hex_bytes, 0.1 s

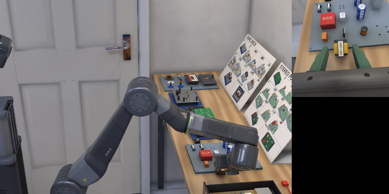R 277 866 1290, -12 62 78, 99 4 11, 48. Base. Camera 1728, 0 42 91, 100 1 0

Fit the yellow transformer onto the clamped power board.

8008008008057FC8028F3800800800
